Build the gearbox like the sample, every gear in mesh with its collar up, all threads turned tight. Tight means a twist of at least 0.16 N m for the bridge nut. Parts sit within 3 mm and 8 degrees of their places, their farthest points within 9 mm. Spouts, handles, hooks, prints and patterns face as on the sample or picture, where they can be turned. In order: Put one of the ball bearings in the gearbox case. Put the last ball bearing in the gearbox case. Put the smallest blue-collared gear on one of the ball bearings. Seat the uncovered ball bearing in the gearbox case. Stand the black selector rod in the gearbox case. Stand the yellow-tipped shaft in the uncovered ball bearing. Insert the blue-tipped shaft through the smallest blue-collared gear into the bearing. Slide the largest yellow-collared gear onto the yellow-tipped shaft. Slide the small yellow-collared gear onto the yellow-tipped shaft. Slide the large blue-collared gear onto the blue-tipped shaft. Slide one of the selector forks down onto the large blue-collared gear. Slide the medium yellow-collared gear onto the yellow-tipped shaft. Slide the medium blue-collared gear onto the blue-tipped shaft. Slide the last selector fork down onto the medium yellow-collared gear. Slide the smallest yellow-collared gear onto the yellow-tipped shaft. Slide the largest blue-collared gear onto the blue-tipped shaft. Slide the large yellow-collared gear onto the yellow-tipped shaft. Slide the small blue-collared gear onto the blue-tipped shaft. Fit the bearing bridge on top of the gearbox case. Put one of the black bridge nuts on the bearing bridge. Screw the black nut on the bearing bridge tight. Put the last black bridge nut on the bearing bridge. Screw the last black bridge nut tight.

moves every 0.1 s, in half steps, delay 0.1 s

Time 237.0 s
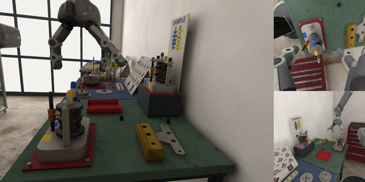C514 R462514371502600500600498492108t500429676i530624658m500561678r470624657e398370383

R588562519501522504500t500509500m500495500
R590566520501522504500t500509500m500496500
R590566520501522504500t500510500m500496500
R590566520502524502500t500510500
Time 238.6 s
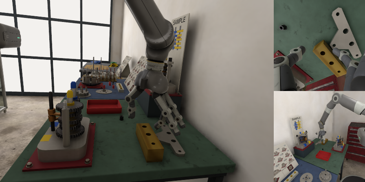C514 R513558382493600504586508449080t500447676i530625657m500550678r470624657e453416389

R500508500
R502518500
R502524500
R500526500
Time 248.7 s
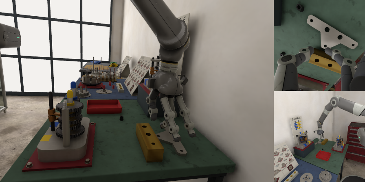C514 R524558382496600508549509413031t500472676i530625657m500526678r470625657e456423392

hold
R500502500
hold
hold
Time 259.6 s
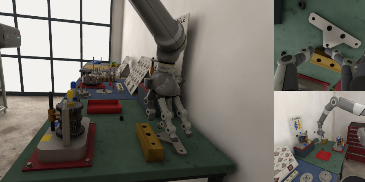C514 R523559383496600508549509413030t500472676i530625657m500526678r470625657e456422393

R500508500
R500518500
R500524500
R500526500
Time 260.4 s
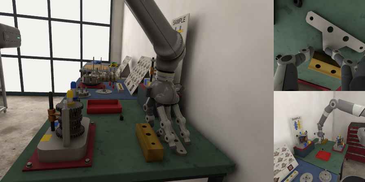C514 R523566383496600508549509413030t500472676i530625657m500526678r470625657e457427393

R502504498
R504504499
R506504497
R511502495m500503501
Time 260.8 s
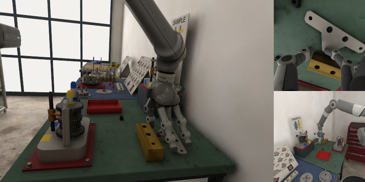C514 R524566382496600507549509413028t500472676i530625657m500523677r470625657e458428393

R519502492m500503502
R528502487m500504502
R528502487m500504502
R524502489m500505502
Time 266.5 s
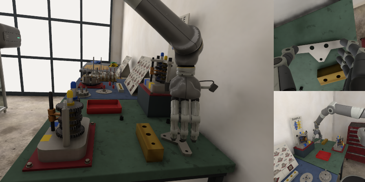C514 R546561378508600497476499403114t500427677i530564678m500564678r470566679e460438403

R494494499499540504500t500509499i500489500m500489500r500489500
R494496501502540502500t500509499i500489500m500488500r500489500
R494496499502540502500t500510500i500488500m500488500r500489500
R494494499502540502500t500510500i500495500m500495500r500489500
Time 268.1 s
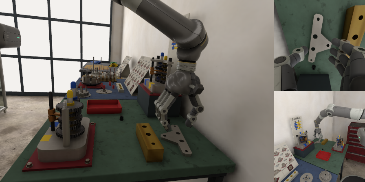C514 R540557378499600500401499489063t500455676i530542678m500541678r470542678e459444410

R500508500
R500506498500502500500
hold
hold
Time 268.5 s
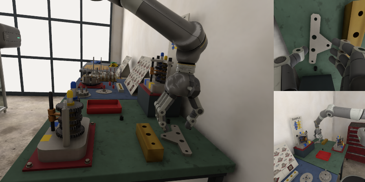C514 R540559378498600500400498495063t500455676i530542678m500542678r470542678e459445411

hold
R494512501500506500500
R490524503500510500500
R492532501500508500500
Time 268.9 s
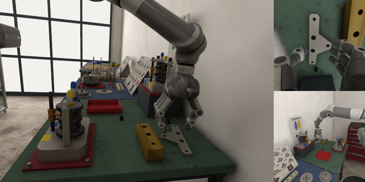C514 R539561378498600500400498498063t500455676i530542678m500542678r470542678e459445411

R496534501
R498528500500502500500
R500516500t500504500i500496500m500496500r500496500
R500506500t500512500i500488500m500488500r500488500
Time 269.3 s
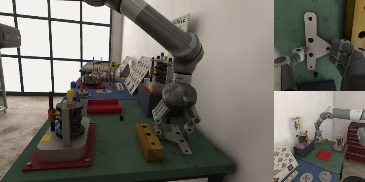C514 R539567378498600500400498501063t500455676i530542678m500542678r470542678e460449411

R500502500
R500504500t500512500i500488500m500500499r500488500
Rt500501500m500498499
R500508500t500507498i500499499m500494498r500499499
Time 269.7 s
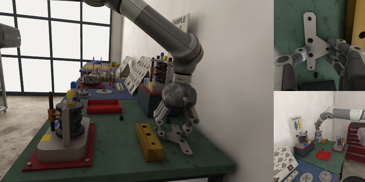C514 R539567378499600500400499501054t500463676i530530678m500540679r470529678e460449411

Rt500513496i500498498m500488498r500498498
Rt500519494i500496498m500485498r500495498
Rm500485498
hold
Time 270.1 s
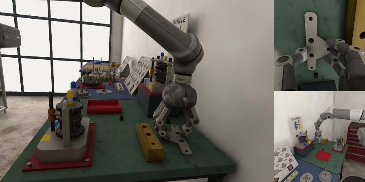C514 R539567378498600500400498501054t500465675i530526676m500542678r470526676e460450411

hold
hold
Rr500499500
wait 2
R500500500500500500500
hold
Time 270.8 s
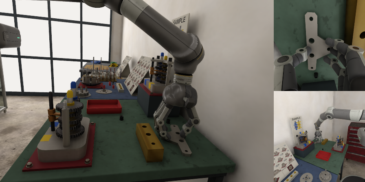C514 R539567378498600500400498501054t500465675i530524676m500543679r470524676e460450411

hold
hold
R500500500500500500500
hold
hold
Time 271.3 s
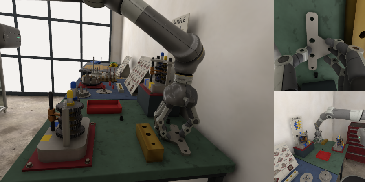C514 R539567378497600500400497501054t500466675i530524676m500544679r470525677e460450410

hold
Rt500515496r500498499
Rt500508498i500505501m500487498r500503500
Rt500497500i500513502m500494498r500511501
Rt500489501i500517502m500498499r500516502
Rt500488501i500514501r500514501
Rt500488501
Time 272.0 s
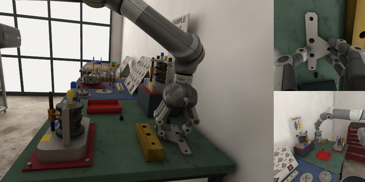C514 R539567378497600500400497501055t500464675i530534678m500542678r470534678e460450410

Rt500491501
Rt500495500
R500498500t500501500
R498494500
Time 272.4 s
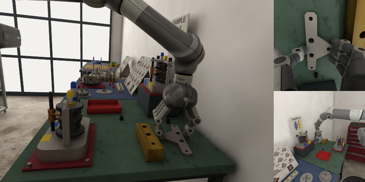C514 R539567378498600500400498501066t500453676i530542678m500542678r470542678e460450410

R496486499500500498500
R498474500
R500464500
R500468500
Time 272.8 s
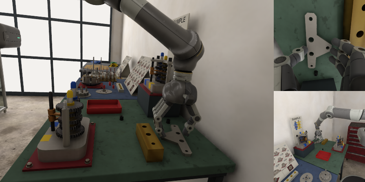C514 R539564378499600500400499501064t500455676i530542678m500542678r470542678e460447411

R500478500
R500488500
hold
hold
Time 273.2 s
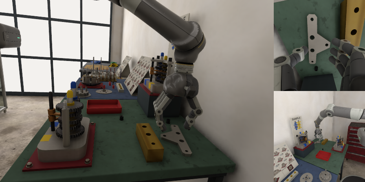C514 R539559378499600500400499501064t500455676i530542678m500542678r470542678e459444412

R500502502
R500514502
R500526502
R500532500
R500532500
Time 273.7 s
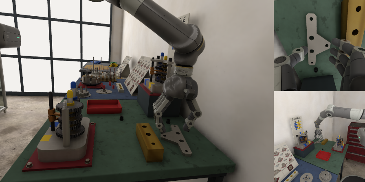C514 R538562378498600500400498501064t500455676i530542678m500542678r470542678e459446412

R498526498
R500516498t500504500i500496500m500496500r500496500
R500508500t500512500i500488500m500488500r500488500
Rt500512500m500488500
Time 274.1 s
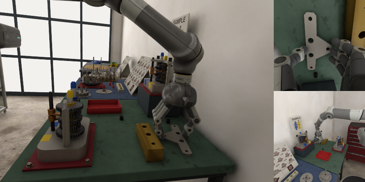C514 R539567378498600500400498501063t500455676i530542678m500542678r470542678e460449411

R500504500t500512500i500488500m500499500r500488500
R500506500t500509500i500489500r500489500
R498508500t500507498i500499499m500494498r500499499
Rt500513496i500498499m500488498r500498499
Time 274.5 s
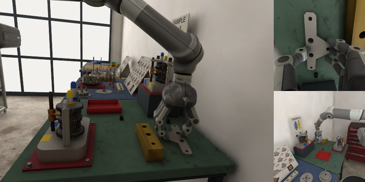C514 R539567378499600500400499501054t500464677i530528678m500541679r470528678e460449411

Rt500518494i500497498m500484497r500497498
R498508500t500519494
Ri500497499
hold
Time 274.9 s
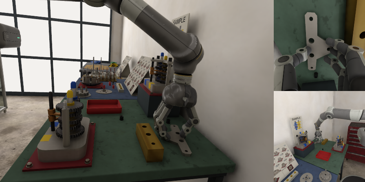C514 R539567378498600500400498501054t500465676i530524676m500543679r470524676e460450411

hold
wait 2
R496494499
R496474501
R500438502
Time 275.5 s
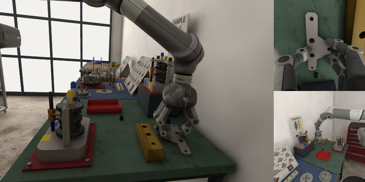C514 R538567378498600500400498501054t500467675i530524676m500544679r470524676e460449411

R500408500
R500388500
R498382500
R494384499
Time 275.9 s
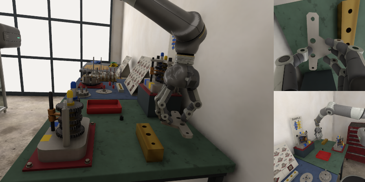C514 R538549378499600500400499501054t500468675i530524676m500546679r470523676e457437413

R486392498500498502500
R465416493
R439442488500496502500
R410468482500494502500
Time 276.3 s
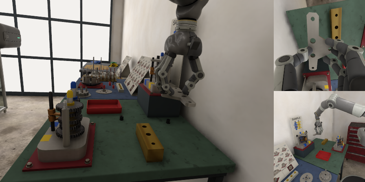C514 R534526377499600500400499500054t500468675i530524676m500546679r470523676e451422415

R390482480500492502500
R382486479500492502500
R382488479500492502500
R382490479500492502500
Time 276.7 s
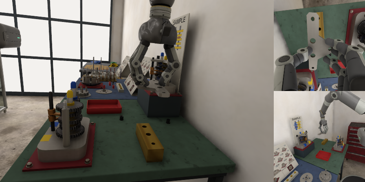C514 R512521373499600500400499495054t500468675i530524676m500546679r470523676e439404419

R380488476500492502500
R380488478500492502500
R380488476500492502500
R382488479500492502500
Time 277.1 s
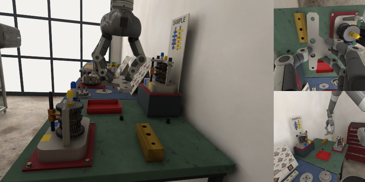C514 R485518368499600500401499489054t500468675i530524676m500546679r470523676e424389417

R384490479500492502500
R394492478499492504500
R410496482499494504500
R441502488
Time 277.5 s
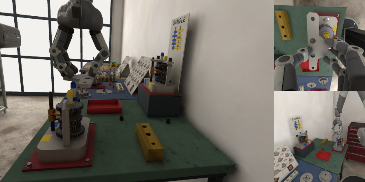C514 R460516364499600500402499482054t500468675i530524676m500546679r470523676e409377411

R469506494498498502500
R488506496
hold
hold
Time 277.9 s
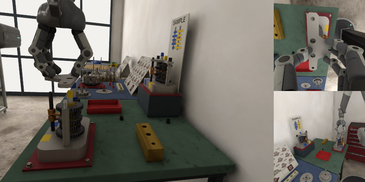C514 R451517362498600500402498480054t500468675i530524676m500546679r470523676e404375408

hold
hold
R500504500
R500508498
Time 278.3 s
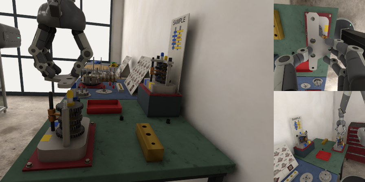C514 R451517362498600499402498480054t500468675i530524676m500546679r470523676e405375409

R500510498
R500512498
R500512498
R500510500
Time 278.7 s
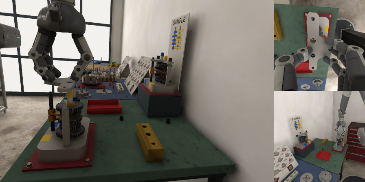C514 R451520362498600499402498481054t500468675i530524676m500546679r470523676e407376409

R500510500
R498510500
R498510500
R500510502
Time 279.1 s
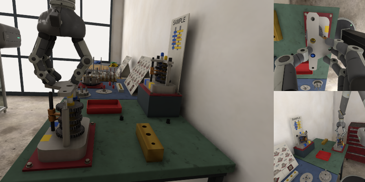C514 R451522362498600499402498481054t500468675i530524676m500546679r470523676e410377409

R500510502
R500510500
R500510500
R500510500
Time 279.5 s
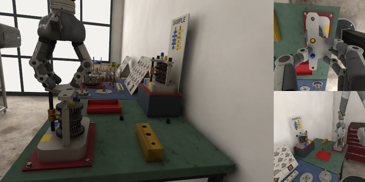C514 R451525362498600499402498481054t500468675i530524676m500546679r470523676e412378409

R498510500
R498510500
R500510500
R500512500
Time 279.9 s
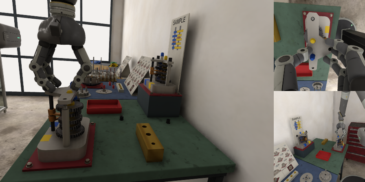C514 R451527362498600499402498481054t500468675i530524676m500546679r470523676e414379408

R500510500
R500510500
R500510500
R500510500
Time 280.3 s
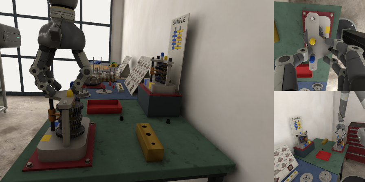C514 R451530362498600499402498481054t500468675i530524676m500546679r470523676e416381408

R500508500
hold
R500504500
hold
hold
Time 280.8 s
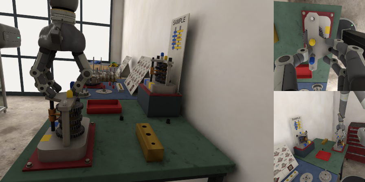C514 R451531362497600499402497481054t500468675i530524676m500546679r470523676e418382408

Rt500513496i500501500m500481497r500501500
R500502500t500505498i500506501m500485498r500506501
R500500500t500496501i500511502m500489499r500512502
Rt500492501i500513502m500492499r500513502
R502498500t500492501m500491499r500511501
R504496501t500492501m500491499
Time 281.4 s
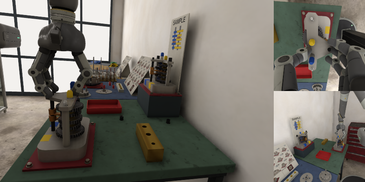C514 R450531362497600499402497481055t500466675i530532678m500544679r470532678e418382408

R504486501t500495500m500490499r500502500
R504474501t500499500m500489498
R502470502m500488498
R502470502
